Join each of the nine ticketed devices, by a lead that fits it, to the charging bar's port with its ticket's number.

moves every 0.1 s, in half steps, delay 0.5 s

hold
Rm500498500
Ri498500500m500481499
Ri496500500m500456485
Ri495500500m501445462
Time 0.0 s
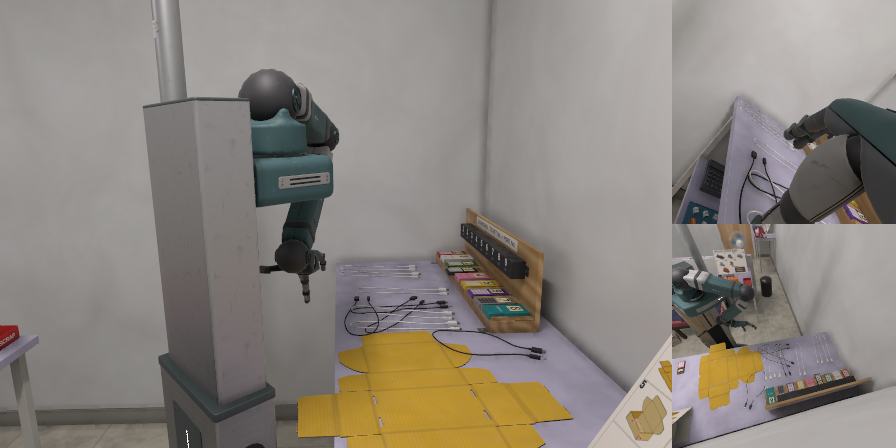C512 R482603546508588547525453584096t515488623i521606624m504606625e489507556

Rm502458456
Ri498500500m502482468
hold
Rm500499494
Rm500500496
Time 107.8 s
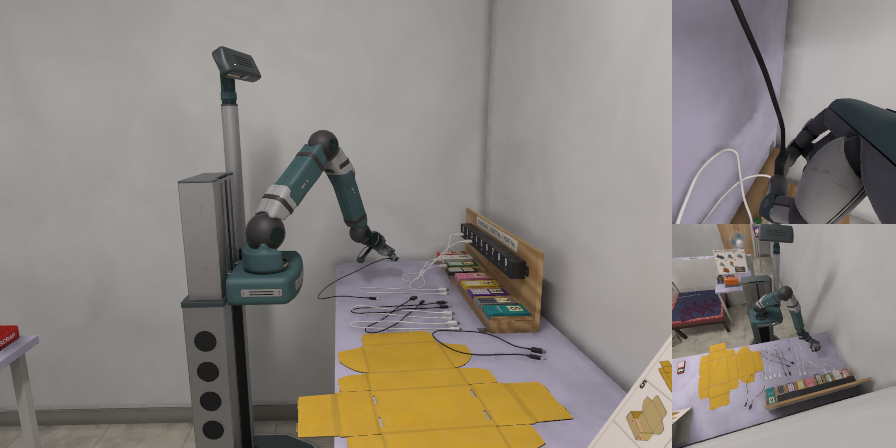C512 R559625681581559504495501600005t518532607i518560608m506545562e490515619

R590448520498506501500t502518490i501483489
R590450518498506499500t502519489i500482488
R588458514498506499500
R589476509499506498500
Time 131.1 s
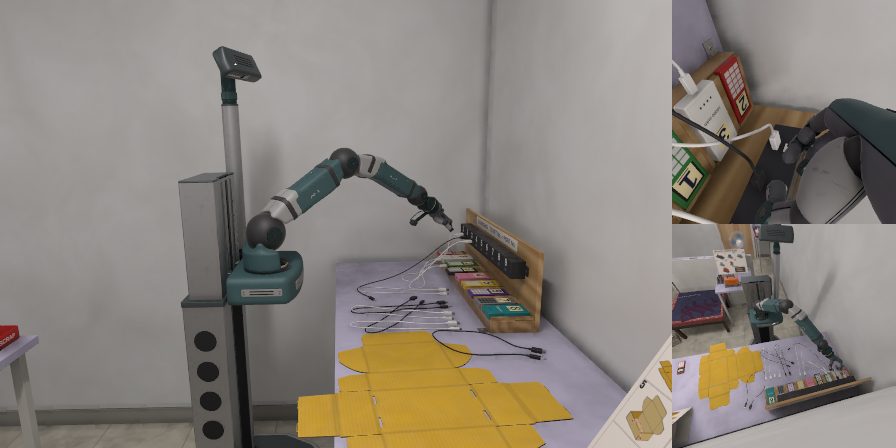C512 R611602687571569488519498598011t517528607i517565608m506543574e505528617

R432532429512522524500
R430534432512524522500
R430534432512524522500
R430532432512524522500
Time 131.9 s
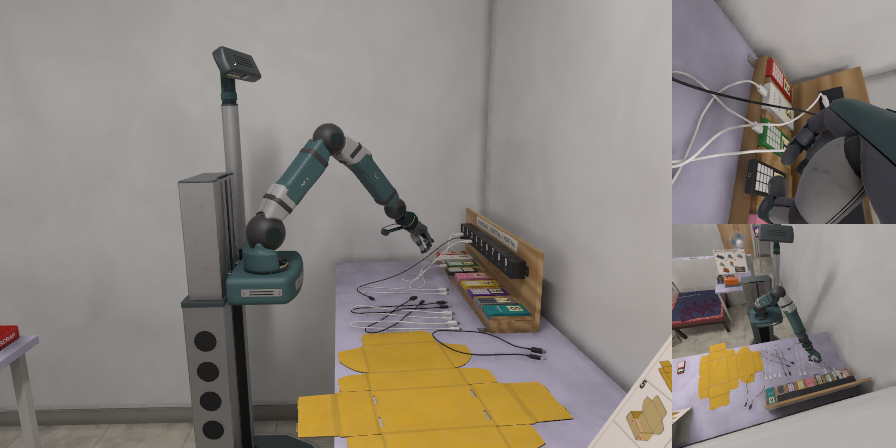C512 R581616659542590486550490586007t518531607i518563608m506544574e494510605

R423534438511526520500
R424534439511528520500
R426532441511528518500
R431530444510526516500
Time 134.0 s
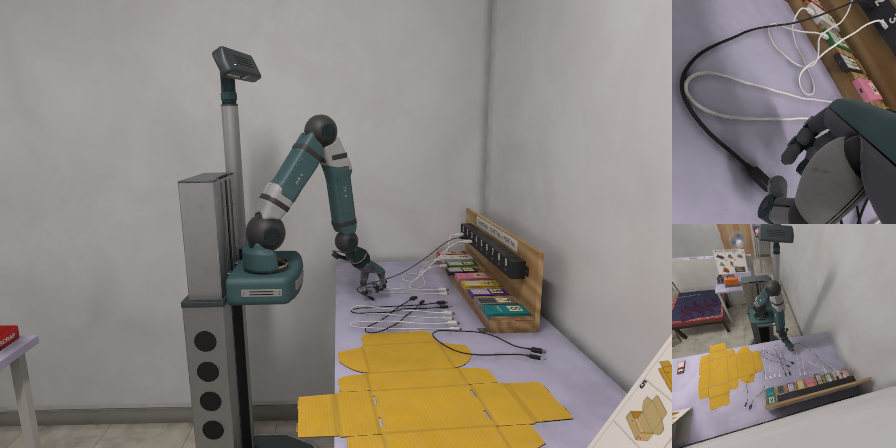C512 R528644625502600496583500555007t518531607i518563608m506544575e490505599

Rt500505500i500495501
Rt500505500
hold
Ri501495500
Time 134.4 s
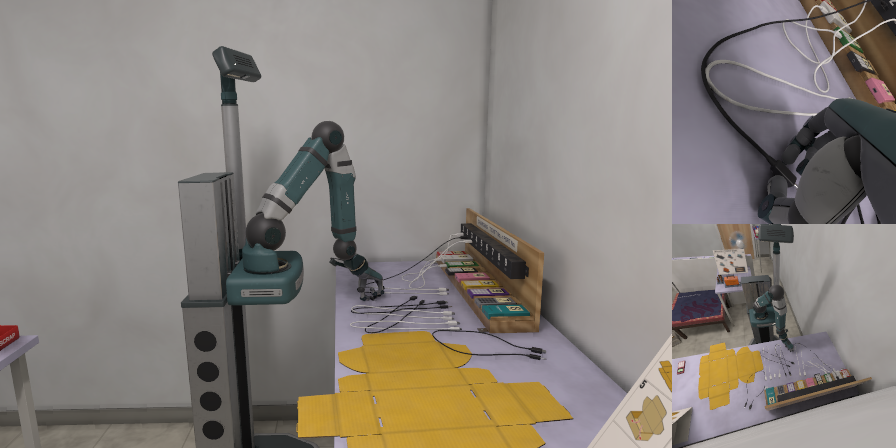C512 R527649626503600496583500556007t518531607i518563608m506544575e494509602

Ri501495500
Rt500499499i500498499
Rt501504497i501495497m500500497
Rt501509494i501492494
Rt502510494i502491495m500500497
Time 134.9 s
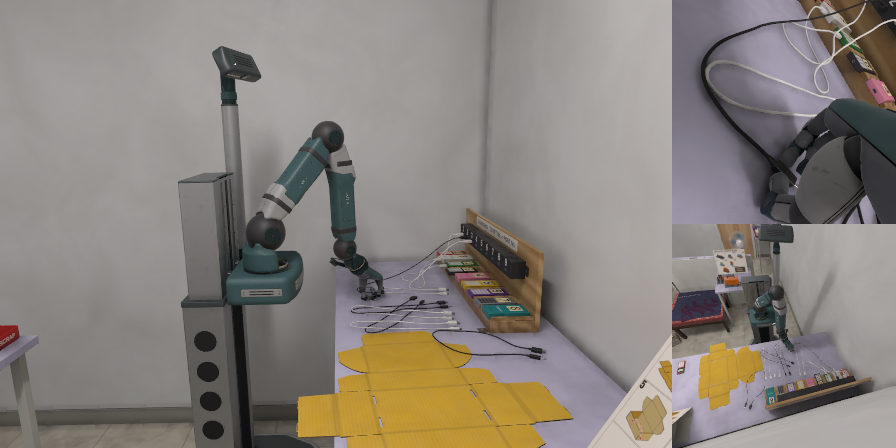C512 R528649626503600496583500556001t518535607i518559608m506544575e494509602

R499500498t501512494i502489495m500500497
Rm500500497
Rm500500497
Rm500500497
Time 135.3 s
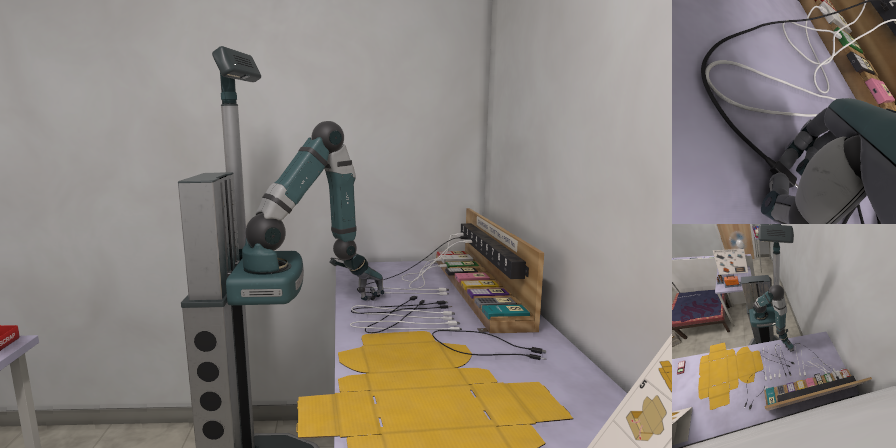C512 R528649626503600496583500556000t518535606i519557607m506544574e494509603

R500498500
R502480501m500500497
R506456507500498500500
R509434518497490497500m500500497
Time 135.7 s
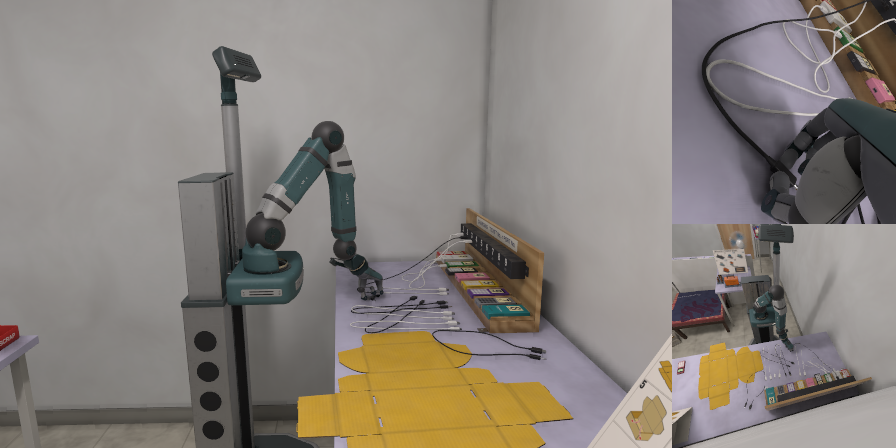C512 R527649626503600496583500556000t518535606i519556607m506544570e494509602

R510424537495482495500
R511430563494472491500
R508440585490462486500m500501499
R509452597490458484500
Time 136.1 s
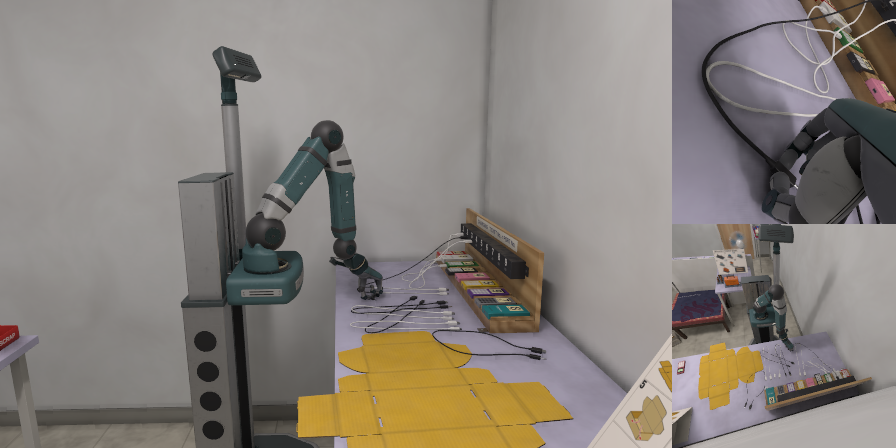C512 R528647626502600496583500556000t518535606i519556608m506544567e492507602

R509460603492458484500
R507474606492462486500
R506486608492464486500
R506502610494466485500
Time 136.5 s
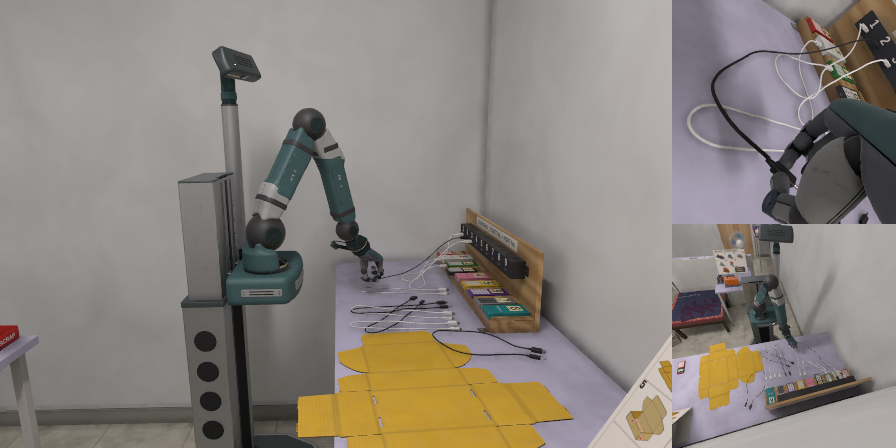C512 R530633634507599493575499567000t518535606i519556608m506544564e479499597

R506514610496468486500
R503524607496470486500
R503530605496472486500
R501532605497474488500
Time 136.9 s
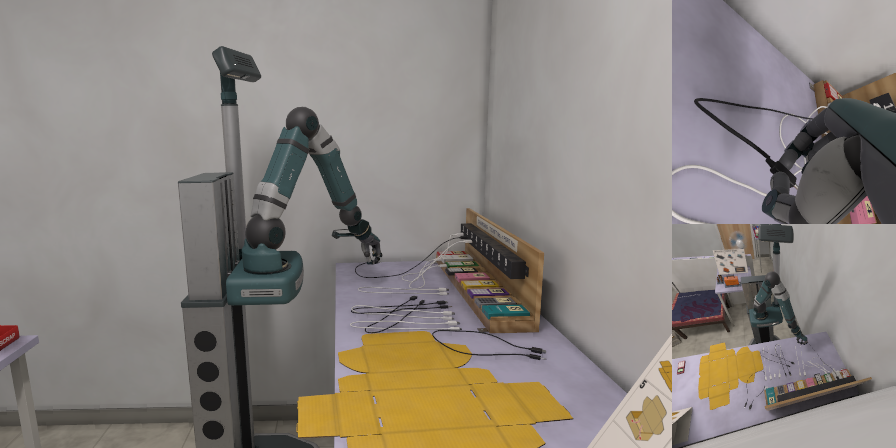C512 R533624655521597490551498586000t518535606i519556608m506545563e475498601

R497534604497474488500
R496536600499476488500
R499538591499480488500
R514546567500488492500
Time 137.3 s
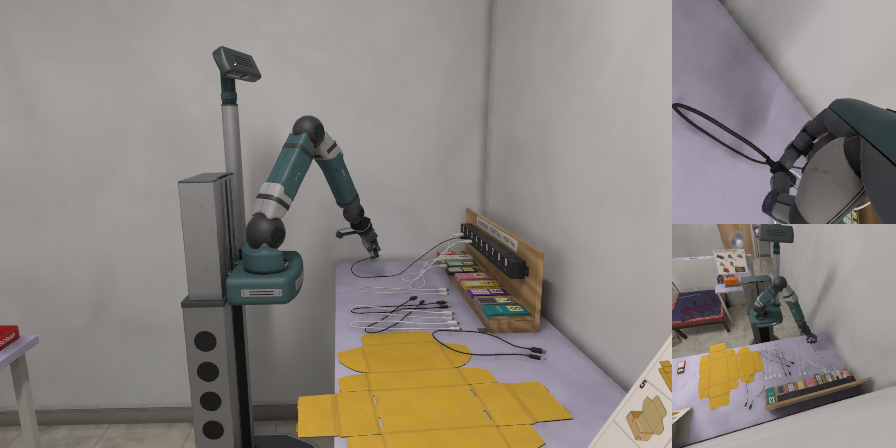C512 R536626678533594492528498596000t518535606i519556608m506545563e479505612

R528552542
R537554523501502498500
R536550511501502498500
R522536505501492487500
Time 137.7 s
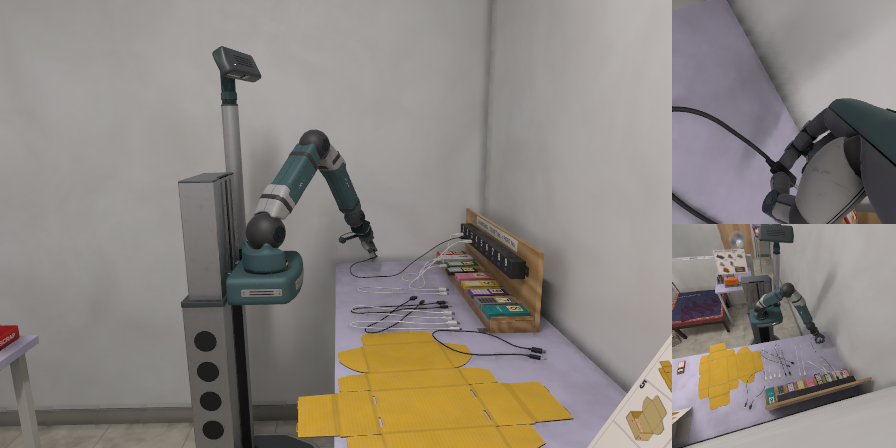C512 R536633700543590496509500600000t517535606i519556608m506545563e483516626

R506522500502480475500
R499512498502472462500
R497506497505470455500
R499506498506476459500
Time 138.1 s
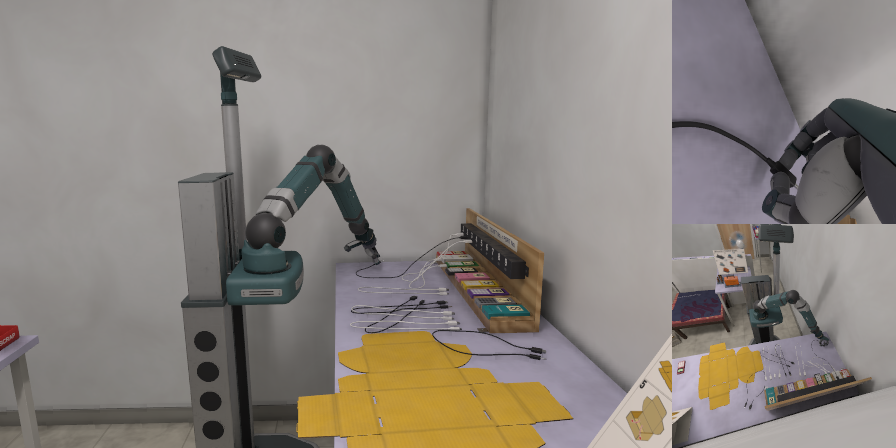C512 R542643711546589498504500600000t517535606i519556608m506545563e487528634

R499506498505482465500
R499506496503490481500
hold
R501504498
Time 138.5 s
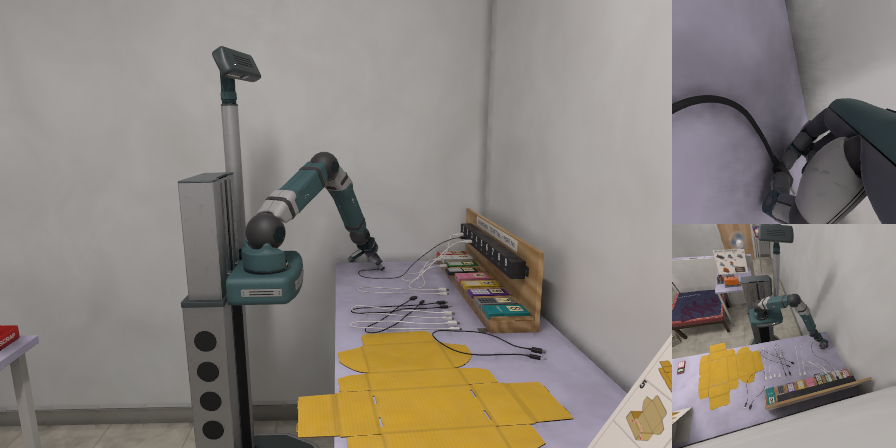C512 R545648712561579505492500600000t517535606i519556608m506545563e489533637

hold
R503502497
R510494499
R521486503500502500500
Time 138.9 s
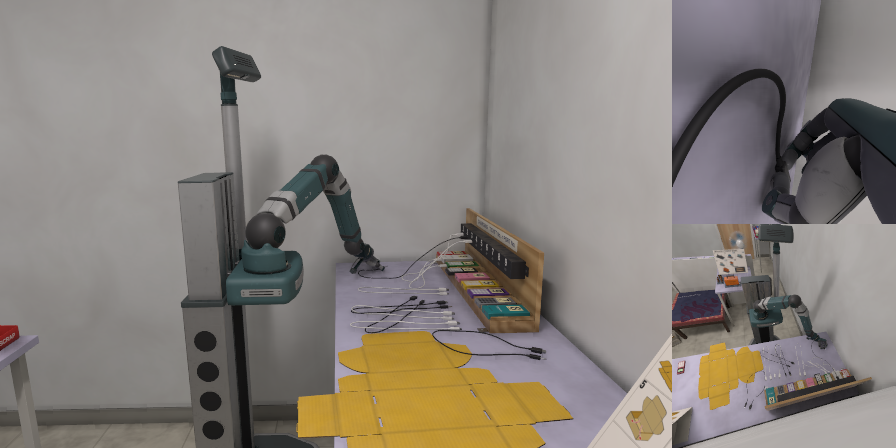C512 R545647712576562517478500598000t518535606i519556608m506545563e489535638

R537486509500504500500
R548494510500506500500
R539510508
R524518504
R511514501t502511494i502489493
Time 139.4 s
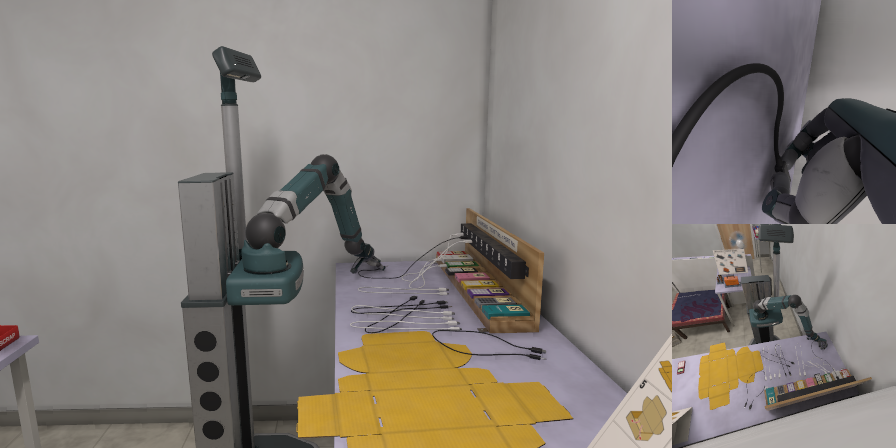C512 R547646712577562516479500598000t517535606i519556608m506545563e489535638

R504506499500500500500
hold
R499506498500500500500
hold
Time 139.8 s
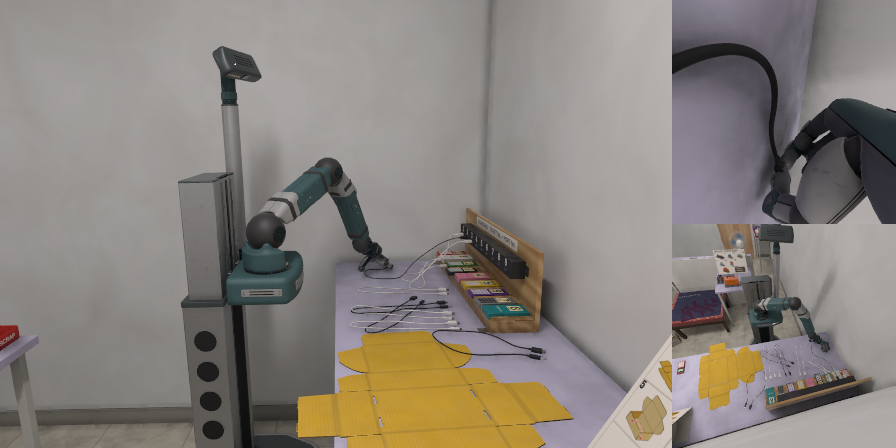C512 R555647714577562514482500598000t517535606i519556608m506545563e492538637

hold
Rt502509496i501492495
Rt501503499i500497499
Rt500499500i500501500
Rt500496501i500503500
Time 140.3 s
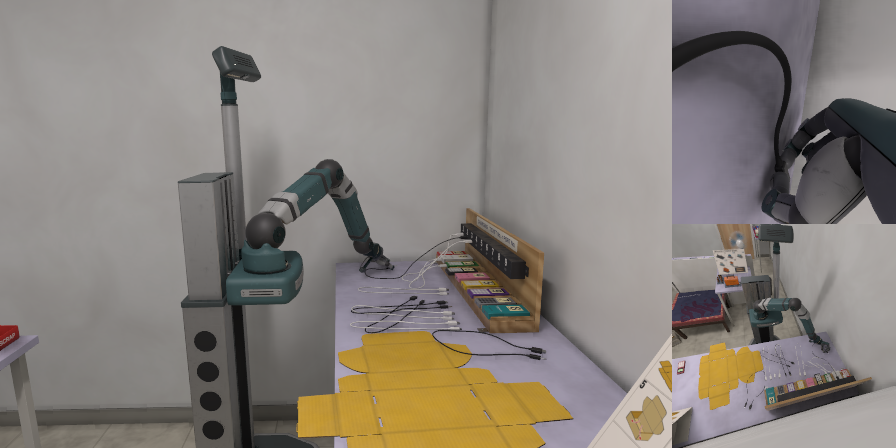C512 R556647714577562514482500598000t518535606i520556608m506545563e493539638

Ri500503500
Rt500498500
hold
Ri500503501
hold
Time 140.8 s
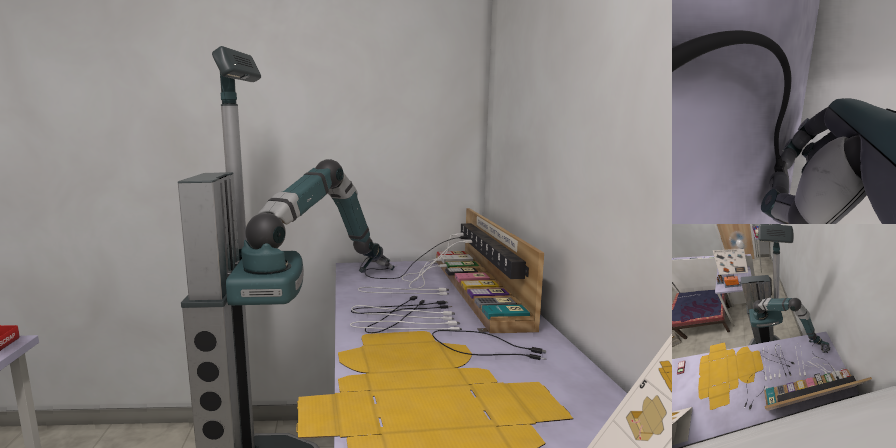C512 R556647714577562514482500598000t518535606i520556608m506545563e493539638

Ri500503502
hold
Rt500504500i499498502m500499511
Ri499497501
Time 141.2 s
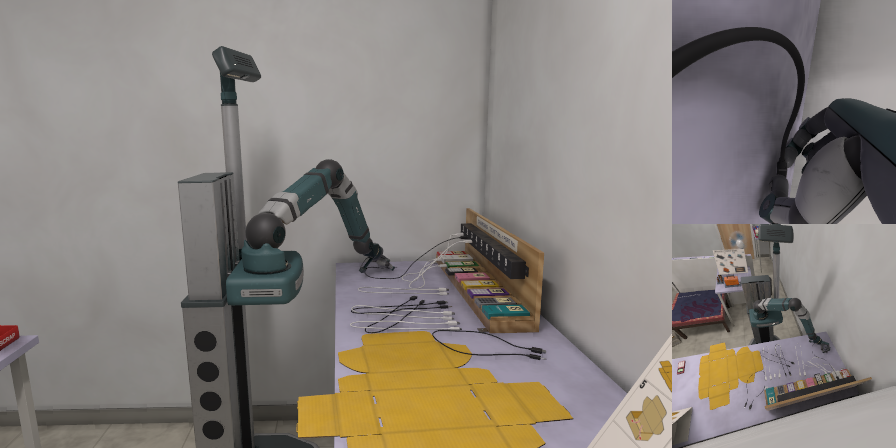C512 R556647714577562514482500598004t518532606i520557607m506545563e493540638

Rt500503500i499499501
R501504498t501505497i500496497m500500502
Rt502513493i502489493m500500497
Rt503518489i504484489
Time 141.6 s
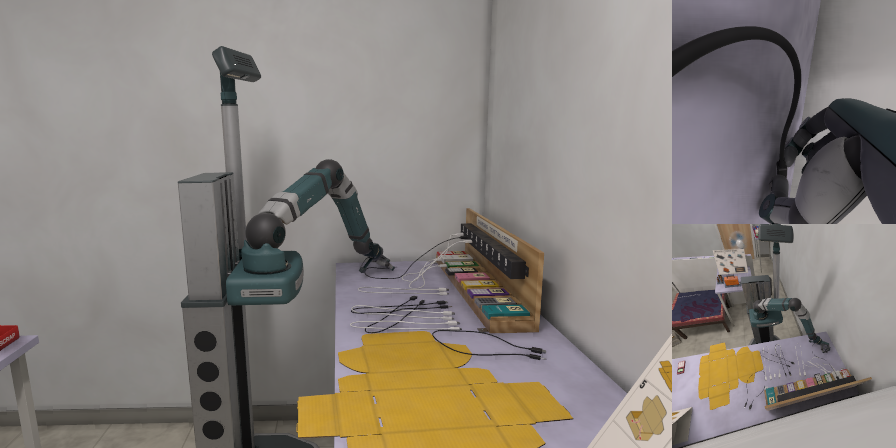C512 R556647714577562514482500598005t518532606i520558607m506545563e493540638

Rm500500497
Rt503518489i504483489m500500497
R500500500m500500497
R500484500m500500497
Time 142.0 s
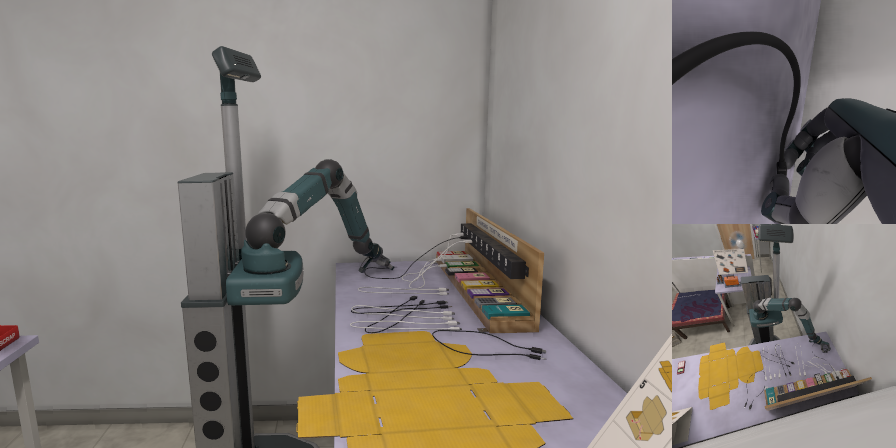C512 R556647714577562514482500598001t517534606i519557607m507544574e493539638

R502462499
R505440503t502515491i503486491m500500497
R514426507t501511494i502489494m500500497
R541436520501502498500t500508496i501492496m500500497
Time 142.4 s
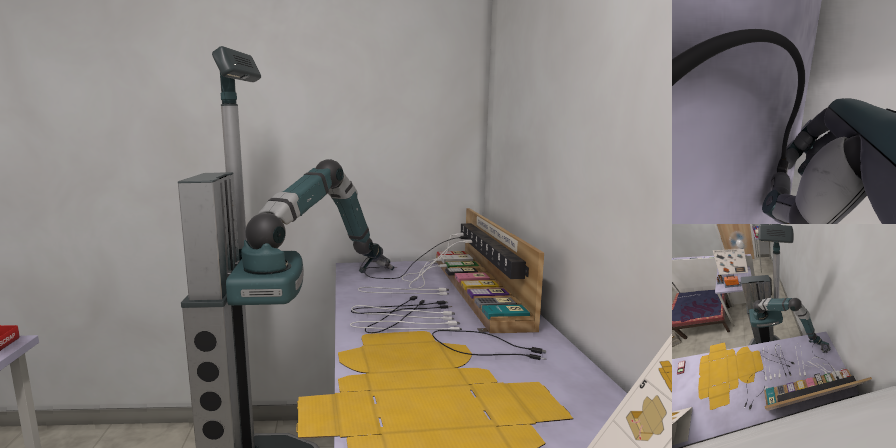C512 R556647714577562514482500598000t517535606i519557607m507544569e493539638

R567454536502504493500i501492496m500501498
R584470542504504493500t501509495i502491495m500501498
R585474541504504493500t501511494i502490494m500501499
R585484531502506493500t501513492i502488492
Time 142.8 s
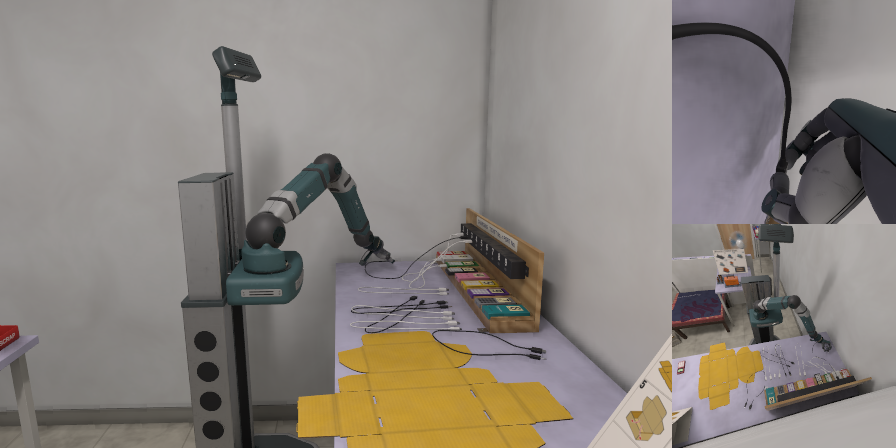C512 R557638715577562514482500598000t518535606i519556607m507544566e492534636

R582498520503506495500t502515491i502486491
R567508509501506498500t502517490i503485490
R547508504501504498500t502518489i502483488
R525504502t503517490i503484489
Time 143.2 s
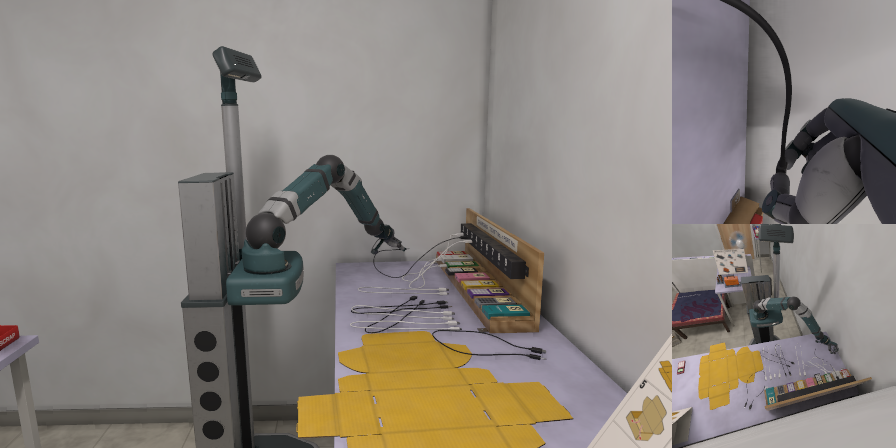C512 R572628722580558513485499599000t518535606i520556607m507545563e494535635

Rt502513493i502487492m500501499
Rt502509495i502491494
R499500498t501508496i501492495
R502502499
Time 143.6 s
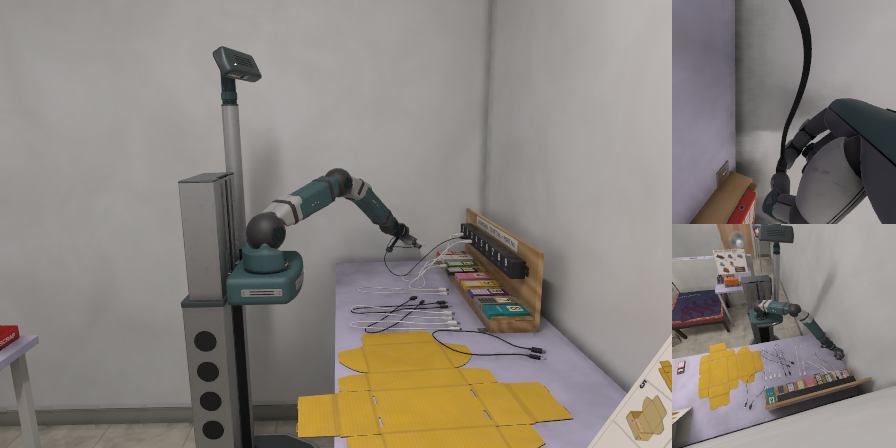C512 R587628726582556510489499599000t517535606i519556608m507545563e500547636

R508516500503504503500m500500501
R517536502506506509500
R525544502507508511500
R530538502506508509500
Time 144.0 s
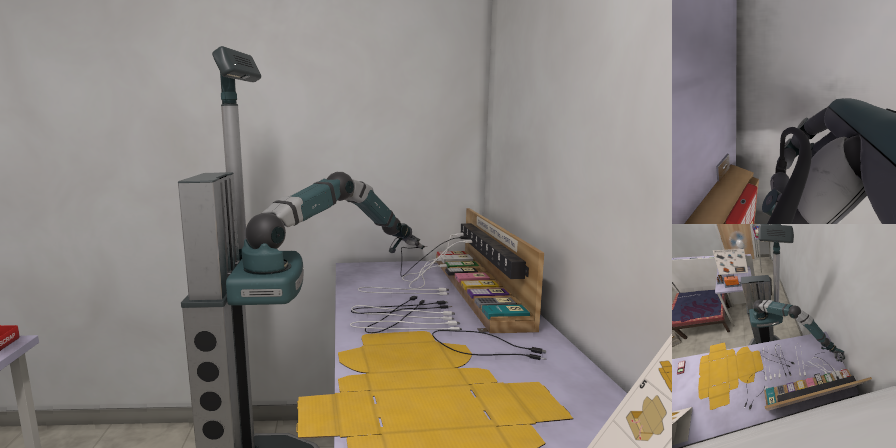C512 R589628726583555509490498599000t518535606i521556608m507546562e501550636

R529522501503506505500
R527508501502504501500
R516500500
R506500498
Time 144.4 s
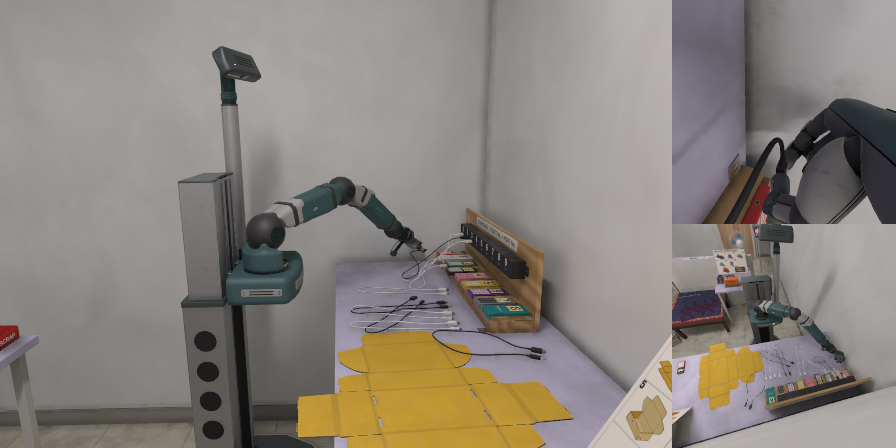C512 R592633726581558508493495600001t517535606i519556607m507546562e503554636

R502498499500500500500
R500500500
R500500500
R504500501
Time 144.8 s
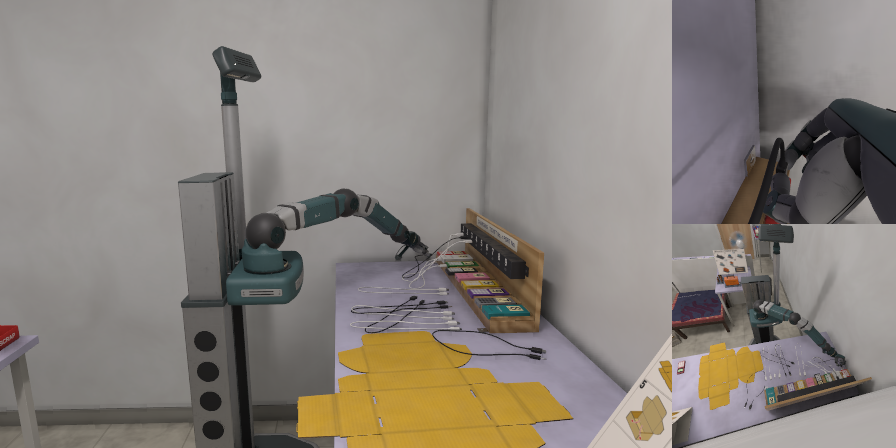C512 R598638726579561507498492600001t517535606i519556607m507546563e505564636

R511498501
R515500500500502500500
R513500501
R508500500
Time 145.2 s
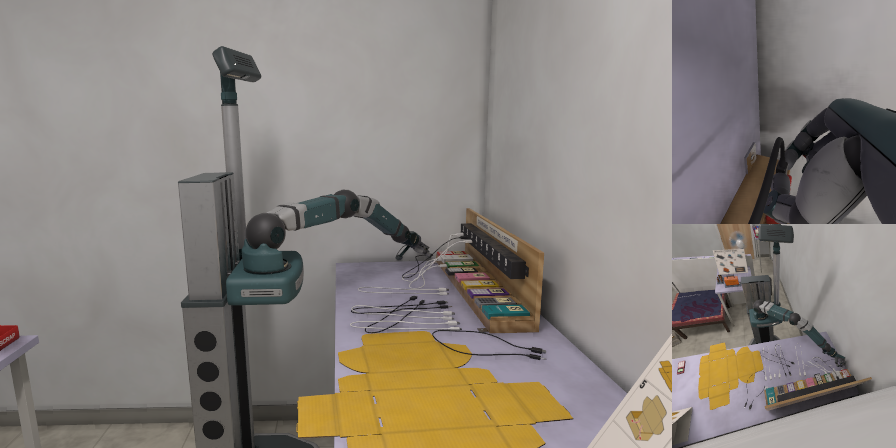C512 R598638726579561506498492600001t517535606i519556607m507546563e506565636

hold
hold
R506500498
R510500499
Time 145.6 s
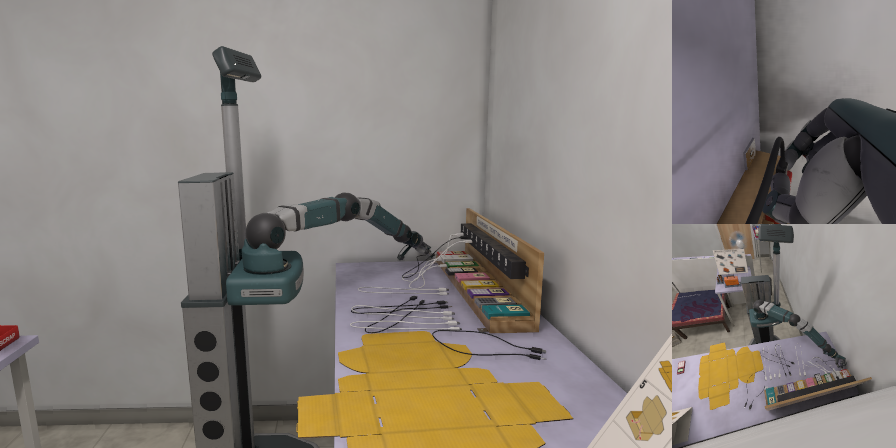C512 R601638726579561506499492600001t517535606i519556607m507546563e506568636

R512500499t501510495i502490494m500499500
R510498499500502500500t501509495i502491494
R508498500t501511494i502489493
Rt501513493i502488492
R504500499500500500500t501515492i501487491
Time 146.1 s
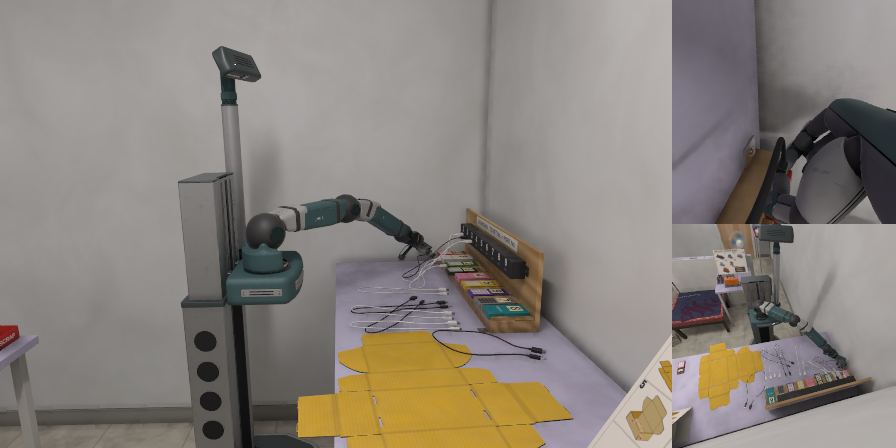C512 R602638726579561506499493600001t517535606i519556607m507546563e507570636

Rt502517491i499486491
Rt502513493i499486491
R502500499t501505498i501495498
R502498499t501499500i503500500
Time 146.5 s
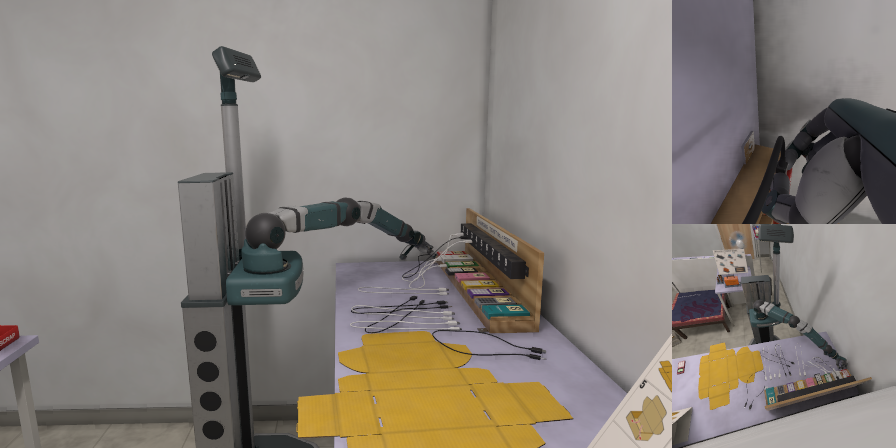C512 R603637726579561505499493600000t518535606i520556607m507545563e507572636

R500500500t501497500i503503500
R498500501t500495500i502505500
R484502500496494493500
R469502500492488486500t500499500i499504500m500499503
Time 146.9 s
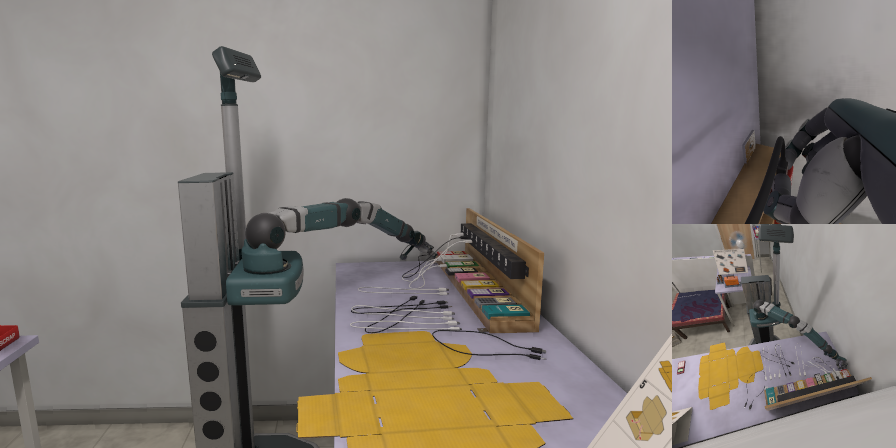C512 R603638726579561505499493600000t516535606i519556607m507545563e507573636

R462500498491486482500i498503500m500499506
R467500499492488484500t501500500i497502500m500500507
R481500499495492489500i497501500m500500506
Rm500500506
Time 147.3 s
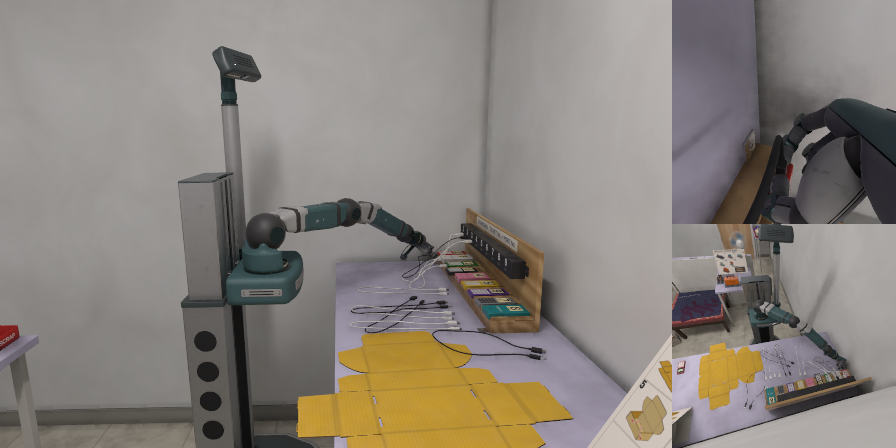C512 R604638726579561505499493600004t517532606i523558607m507545563e507572636

R499500498500500500500i498501500
hold
hold
Rt500505500i500496500
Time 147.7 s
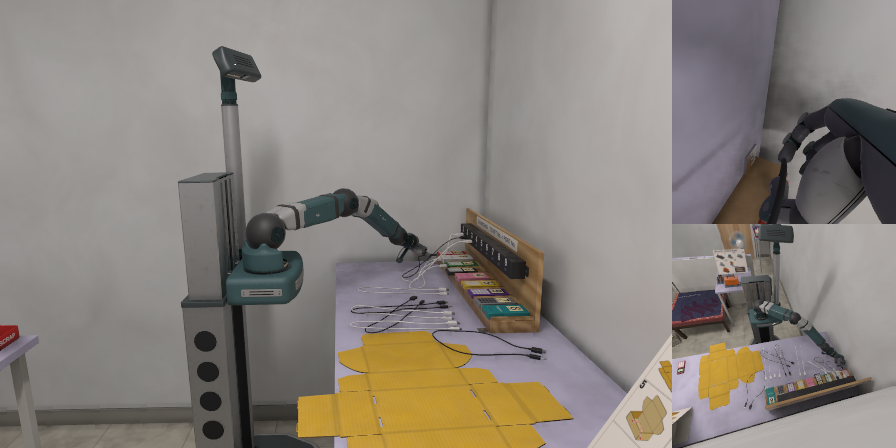C512 R597637726585552509490499600007t517531606i521562607m507544568e505563637

hold
R500500500i500496500
Ri500496500
Rt500501500i500496500
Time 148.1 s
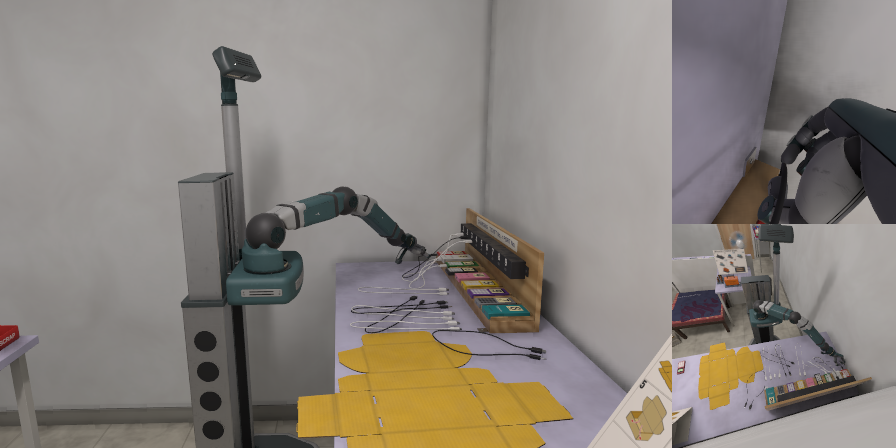C512 R596638726586550509489500599008t518531606i519563607m507544574e505563637

Rt500501500i501496500
Rt500497500i501496500
Ri501496500
Ri500496500
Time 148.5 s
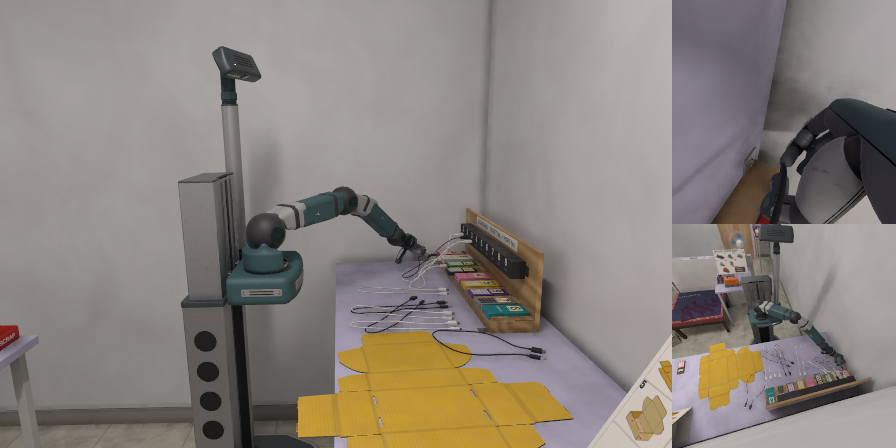C512 R596638726586550509489500599002t518535606i519559607m507544574e505563637

Ri500496500
Ri500496499
Ri499500500
Rt500508497i501494496m500500499
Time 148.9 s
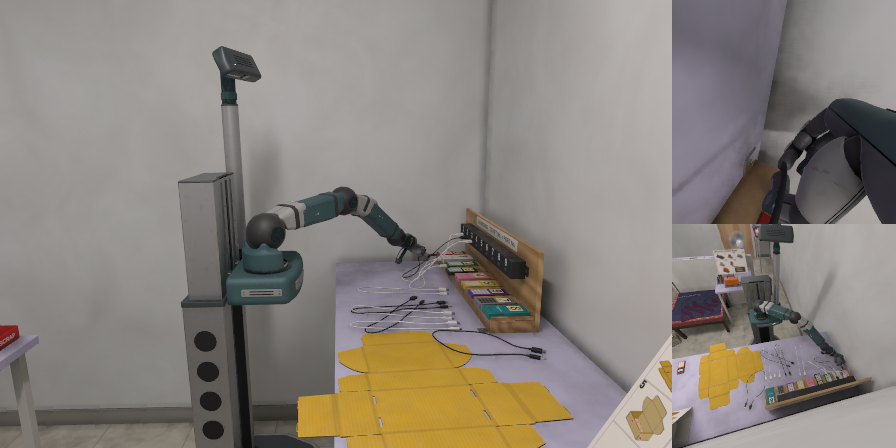C512 R596638726586550509489500599000t518536606i519555608m507544574e505563637

Rt502516492i503488491m500500497
R502500499t502520489i504484487
R508500500t502519489i504484487m500500497
R515500500500502500500i504483487m500500497
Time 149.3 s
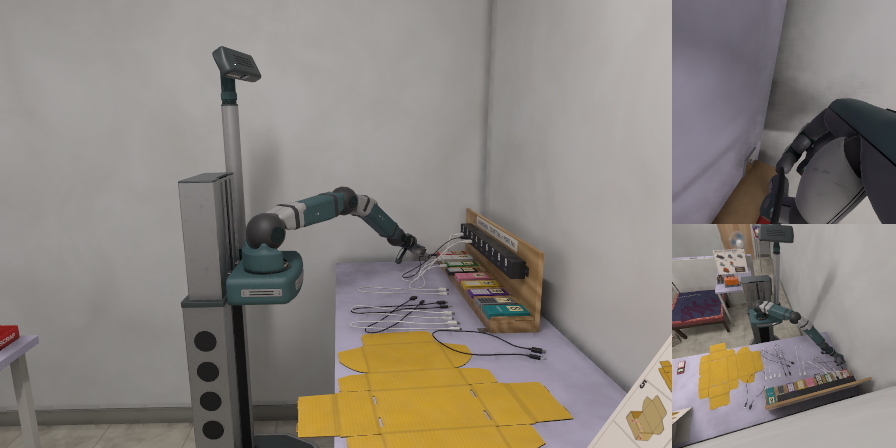C512 R596638726586550509489500599000t518533606i519550608m507544574e505563637

R520500499m500500497
R524500498500502500500t502518489m500500497
R525500500500502500500m500500497
R529500499m500500497
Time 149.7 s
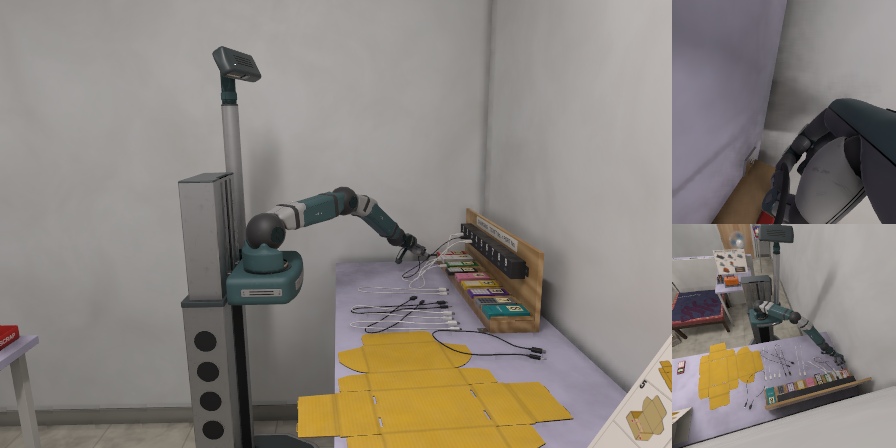C512 R596638726586550509489500599000t518536605i520549607m507544571e505563637

R532500498502504499500m500500497
R534498497m500500497
R530498496i503484490m500501498
Rt501517492i503484491
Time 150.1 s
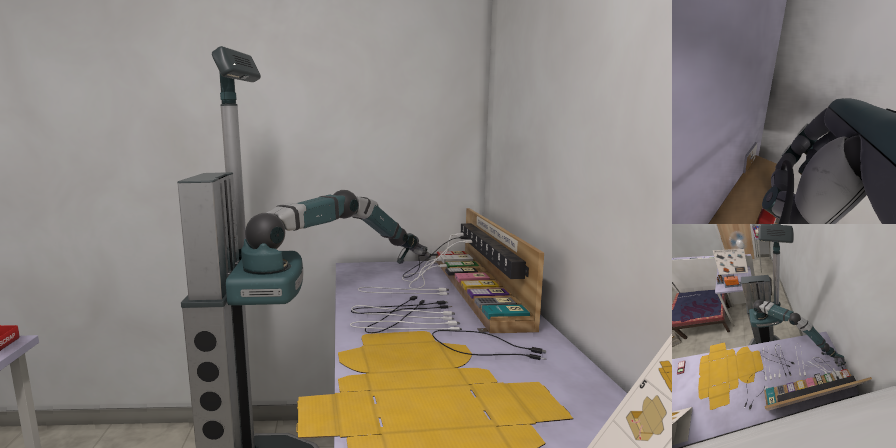C512 R598638726586550509490501599000t519537605i520549606m507544568e505566637

R526498497
Rt501517493
Ri503484492
R523498500t501512496i502490496m500500502
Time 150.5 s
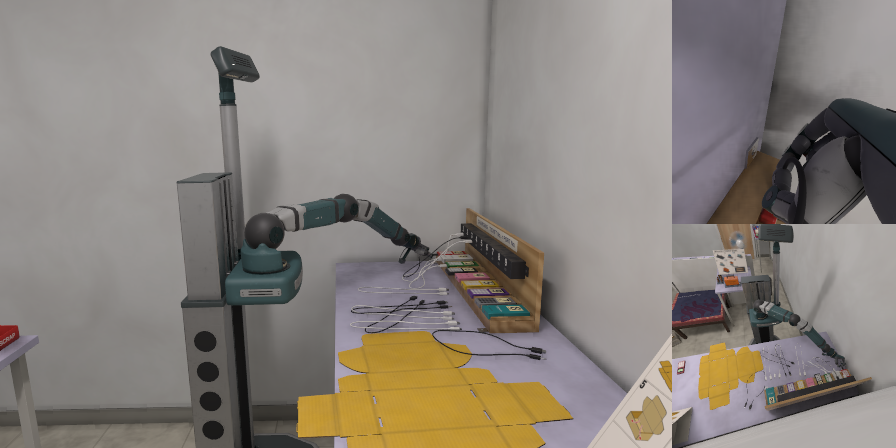C512 R600638727586551508491500600000t519538603i520549604m507544564e506569637

R519498501t499502501i499503501m499499506
R516500500t499493504i498513504m499497507
R513500501500500500500t498491505i497515505m499499508
R509498504t498489506i497515507m500500505
R503498505501500502500t499495502i496516511m500501503
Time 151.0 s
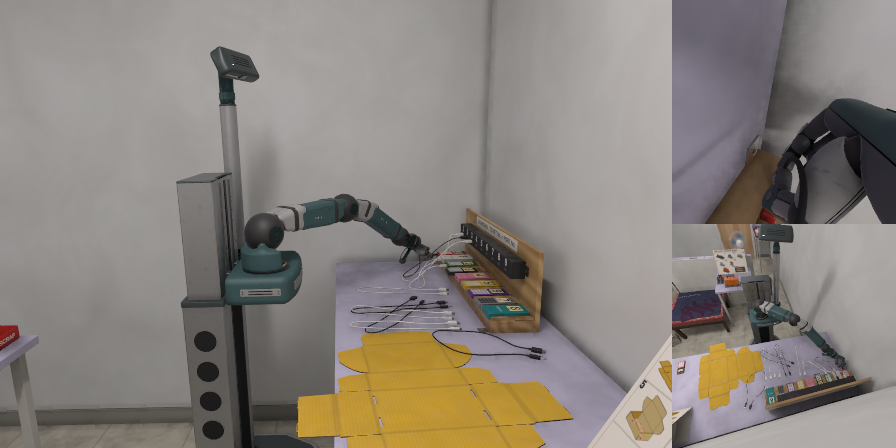C512 R601638726586550508491501600000t519538602i520549603m507545563e506569636

R500488506501500502500t500499500i496517511m500501502
R497478505501500504500i496518512m500500501
R474468505498502515500i500500501
R460450505499506525500i501493498
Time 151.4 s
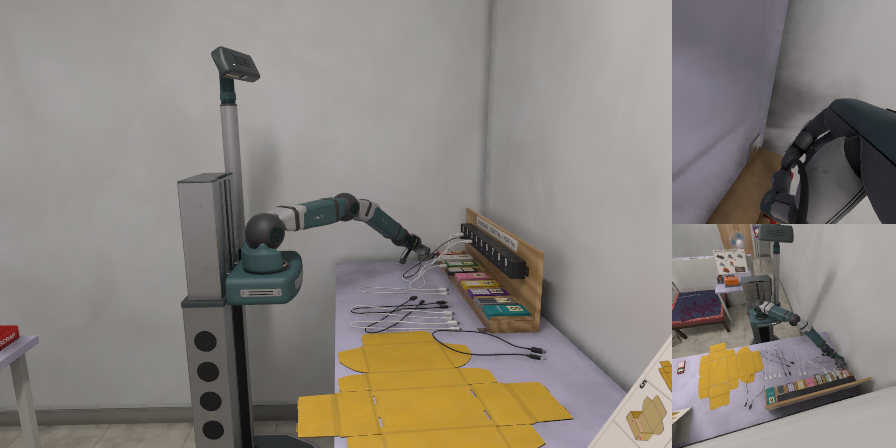C512 R601638725586550508491501600000t518533605i520554599m506543571e506568636

R463454502499508527500i501492497
R475468498498508523500i501496498
R487482497498504515500t500501500
hold
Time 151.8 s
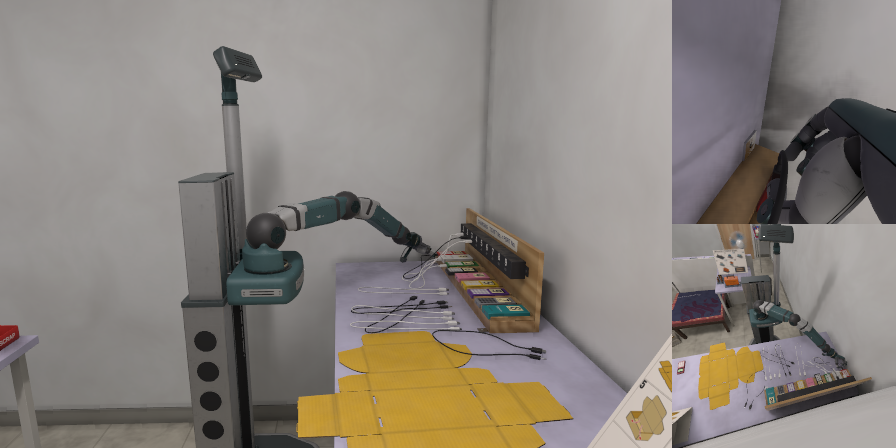C512 R601636726586551507491500600014t517529607i516572611m506544574e506566636

R499500498
R501502498500500500500
R501498496t499495500i499504500
R491484490
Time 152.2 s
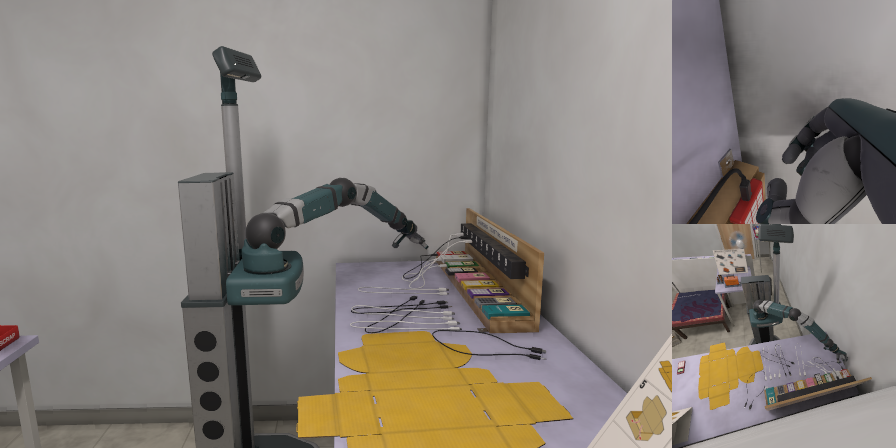C512 R593628726575566504495500600010t518529606i517565608m506543574e503554636

R476466481t500496500
R460446467
R452436451
R457438431501504504500
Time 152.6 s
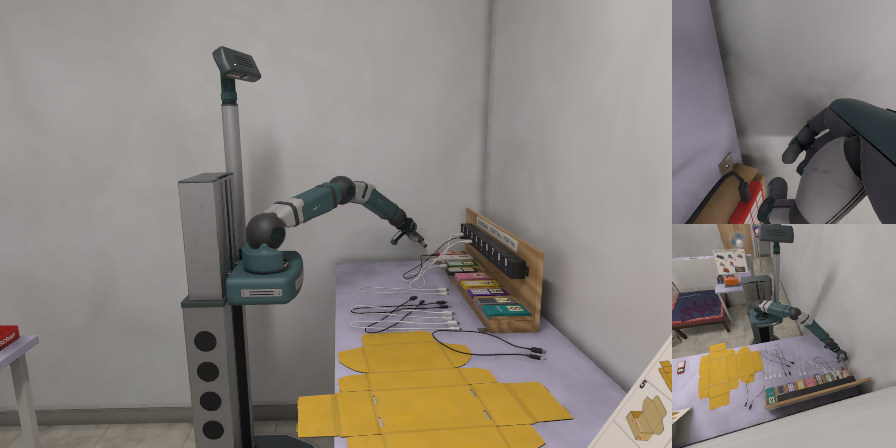C512 R592627726574567503496500600009t517530606i518565608m506543574e503553636

R469448413500510508500
R486466398501514510500
R500482390501518512500
R505492385502520514500
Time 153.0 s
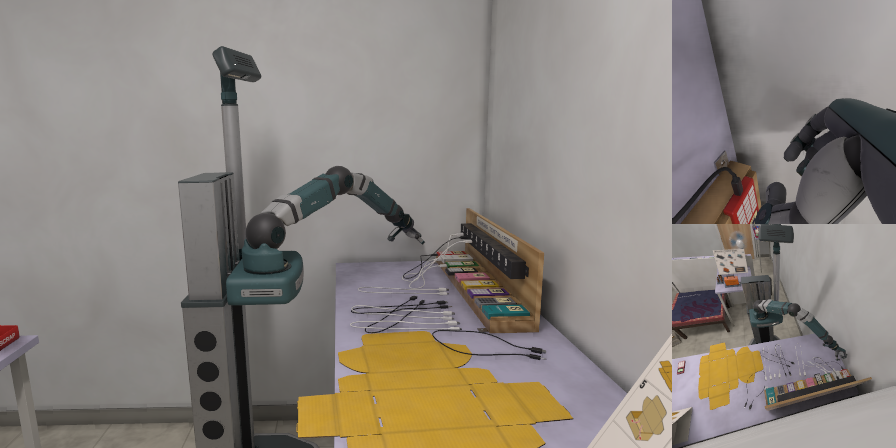C512 R587621722574567503496500600016t517526606i517569608m506543574e500542633

R504494383502522514500
R500494382502524514500
R496496383502524514500
R492496384502524514500
